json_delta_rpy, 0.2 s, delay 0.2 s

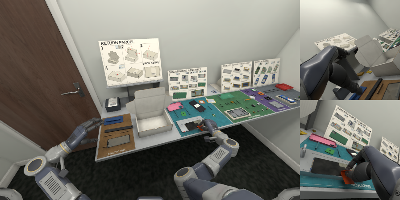R 568 -377 40, 57 17 -80, 82 -9 57, 0, tips 13 36 125, 18 44 122, 7 45 63, -10 43 56, -22 42 51. L 429 281 175, 64 -51 -57, -45 35 -82, 96, tips 15 12 123, 21 -106 124, 4 -106 125, -13 -107 122, -28 -104 102. Base. Head 0 40. Camera 118 0 663, 76 0 -65, 0 -100 0

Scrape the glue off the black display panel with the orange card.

{"right": {"position": {"x": 14.7, "y": 2.0, "z": -1.6}}}
